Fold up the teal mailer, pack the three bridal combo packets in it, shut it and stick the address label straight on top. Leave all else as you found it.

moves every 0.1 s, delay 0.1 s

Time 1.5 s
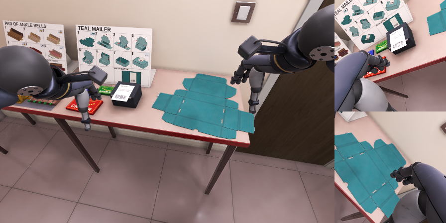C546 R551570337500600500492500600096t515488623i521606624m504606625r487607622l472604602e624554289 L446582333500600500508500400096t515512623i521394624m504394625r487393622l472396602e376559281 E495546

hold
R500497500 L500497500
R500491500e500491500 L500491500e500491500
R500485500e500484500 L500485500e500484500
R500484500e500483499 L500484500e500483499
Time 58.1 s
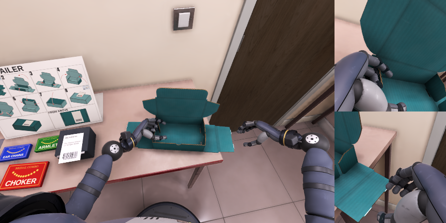C554 R581656331441581499480487597042t515518625i521575625m504576625r487576621l472578609e591625235 L495653339592539507506504400034t518487625i517421625m507457572r490460564l479461558e425630237 E509554

Lr500500501
hold
hold
hold
hold
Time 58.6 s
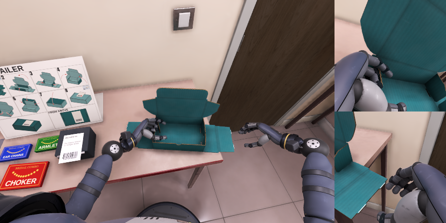C554 R583658331440580502482484597042t515518625i521575625m504576625r487576621l472578609e591625234 L495653339592539507506504400033t518487625i517421625m507457572r490460565l479461558e426630237 E509554

R498500502
hold
hold
hold
R500514502500499504500t500505500i500496500m500495500r500496501l500495500
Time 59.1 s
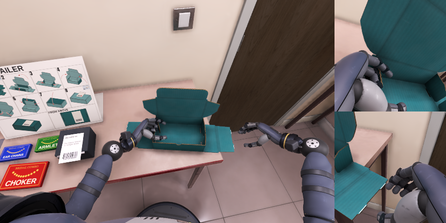C554 R582658331440580502482484597042t515518625i521575625m504576625r487576621l472578609e590625234 L495653339592539507506504400033t518487625i517421625m507457572r490460565l479461558e426630236 E509554

R499527502501499508500
R495533502501499509500i500496500r500496500
R490529503500499507500t501509498i500496499
R480517503t500501499i500499500
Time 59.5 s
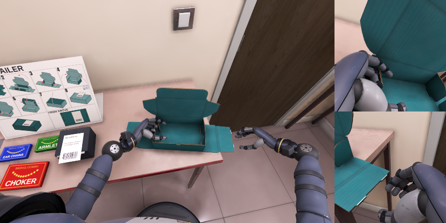C554 R581668332432573502482481597032t515523625i521571625m504571625r487572622l472573609e588626237 L495653339592539507506504400033t518487625i517421625m507457572r490460565l479461558e425630236 E509554

R473501503500499500500t500499500
R477482502501499497500i500501501
R486467501503498493500
R486456500504496486500t500499500
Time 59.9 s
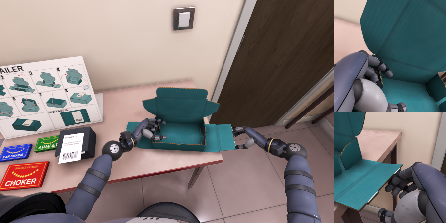C554 R572665332433574502481480596031t515524624i521570625m504571625r487571621l472573609e584628237 L495653339592539507506504400034t518487625i517420625m507457572r490460565l479461558e426630236 E509554

R480451499505493482500
R476455499511486487500
R475464500516477494500e507497512
R472473503519471497500e503498520
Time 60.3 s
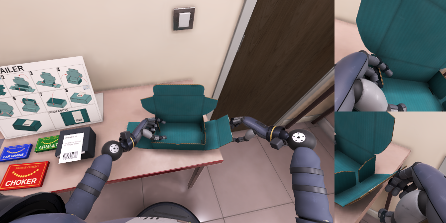C554 R566648332448585503466476591032t515523624i521570625m504571625r487571621l472573609e588626233 L495653339592538507506504400036t518489625i518418625m507456573r490460565l479461558e426630237 E509554

R468478504520470498500
R464485503519472499500
R462491502519474500500
R463499502519474501500
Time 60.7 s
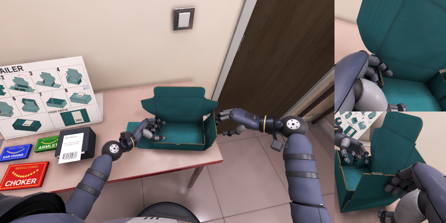C554 R552639332449586506433457560032t515523624i521570625m504571625r487571621l472573609e588625242 L495653339592539507506504400035t518488625i518419625m507457573r490460565l479461558e425630236 E509554

R466507501518474502500i500501500
R475514501515473502500i500502500
R483518501512473501500
R490520501507482499500i501505501
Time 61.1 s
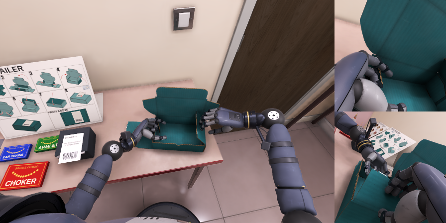C554 R538641332444583506418444512031t515523624i521568625m504571625r487571621l472573609e585625251 L495653339592539507506504400035t518488625i518420625m507457573r490460565l479461558e425630237 E509554

R494522501502493495500
R494519500500499482500
R492516501500501469500i500499500
R490517502500501462500t500504500i499497500r500495500l500495500e503495511
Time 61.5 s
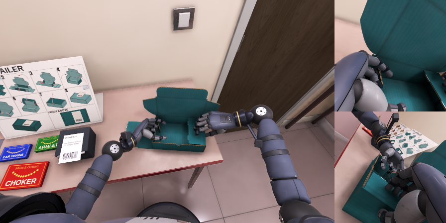C554 R536649332459591504409459500034t515523624i522572626m504572625r487571621l472573609e584624257 L495653339592539507506504400035t518488625i518420625m507457573r490460565l479461558e425630237 E509554

R491519502499501463500t501507499i499496499e498495515
R494513502500501476500m500499500 L499507501
R498507502500500491500t501508499i500497500m500498500r500498500l500498500
Rt500509499i500498500
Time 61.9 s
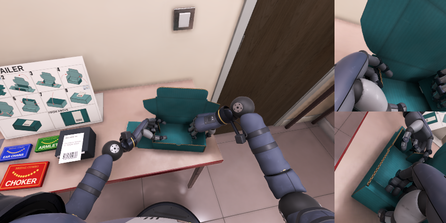C554 R535655332500600504400500501031t515524624i521569625m504570625r487567621l472568609e585622262 L495653339592539507506504400034t518488625i518420625m507457573r490460565l479461558e426630237 E509554

Rt500507499
Rt499505499i500499500
Rm500501500
R499505502500500498500t500513497i500496499m500499499
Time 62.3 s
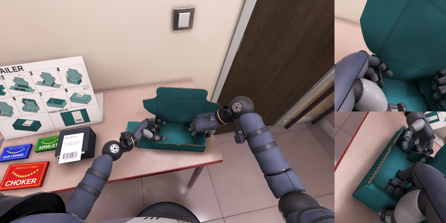C554 R535655332500600504400500501029t515524624i521568625m504569625r487566621l472567609e585621262 L495653339592539507506504400034t518488625i518420625m507457573r490460565l479461558e426630237 E509554

R500508502500500494500t501515496i500495499m500498499
R501507502499500496500t501516496i500494499m500496499r500498500l500499500
R502504502499500503500t501515496i500495499
R503501502500500509500t501515496i500495499l500499500
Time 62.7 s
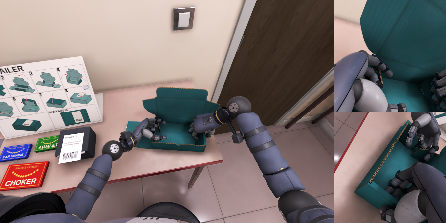C554 R536656332506600504400506501021t515529623i521565624m504566624r487565621l472567609e585621263 L495653339592539507506504400035t518488625i518420625m507457573r490460565l479461558e425630237 E509554

R504499501500500513500t501515496i500493499m500498500r500499500l500499500
R504499501500500515500i500492498l500498500
R505498502500500515500t501514496i499489497m501496499r500498500
R504498502500500510500t501515495i499487496m501494498r500497500l500498500
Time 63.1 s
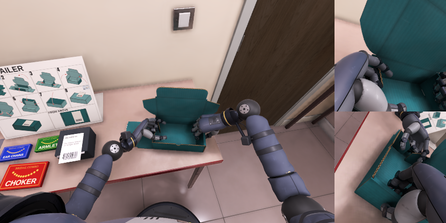C554 R537656332488599504401488501017t515533623i521566625m504566624r487564622l472565609e586622260 L495653339592539507506504400034t518488625i518420625m507457572r490460565l479461558e425630237 E509554

R503500502500500503500t501516495i499486496r501496499
R501503502500500493500t501516495i500486496m500494498r501495499l500498500
R499506502500500485500t501517494i500485495m500493498
R499505501500500486500t501519493i499484495
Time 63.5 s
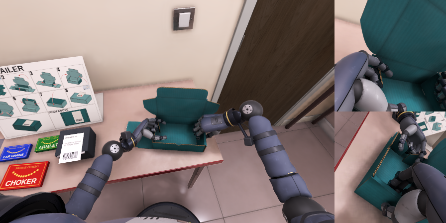C554 R537656332488599504401488500015t515535623i521565625m504564624r488563622l472563609e587622259 L495653339592539507506504400034t518488625i518420625m507457573r490460565l479461558e426630237 E509554

Rt501521492i499484495m500493498
Rt502523491
hold
Rt502525490i499483495m500493498r500496499
R503505501499501501500t502526489i499483494
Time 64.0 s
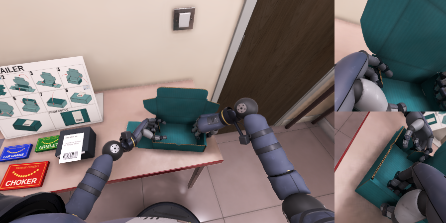C554 R537656332497600505400497500015t515534623i521564625m504563624r488561622l472562609e587621261 L495653339592539507506504400034t518488625i518420625m507457573r490460565l479461558e426630237 E509554

R503501501499501510500
R503498501499500518500t503528487i499482493m500492497
R504497502499500519500t503530486i499480493m501490496r501495498l500498500
R504497502500500516500
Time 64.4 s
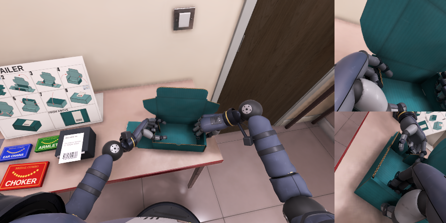C554 R537655332483598504401483500014t515535623i521564625m504563625r487562622l472562609e587622259 L495653339592539507506504400034t518488625i518420625m507457572r490460565l479461558e426630237 E509554

R503498501t504529486i500479492m501489495r501493497
R501501501500500498500t504529487i500480492l501497499
R497506501499500481500
R494509501499500472500t503527487i498483493m500492497l501496499
